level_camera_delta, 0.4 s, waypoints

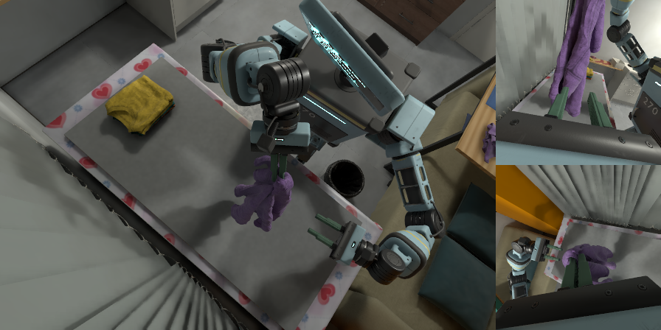R 153 549 148, 15 79 -59, -96 27 11, 3. L 312 738 57, -82 21 54, 55 0 84, 37. Base. Camera 1086, 15 95 29, 99 -16 0

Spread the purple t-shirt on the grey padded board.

R500500500500500500502 L468498492507526508500 B500500500
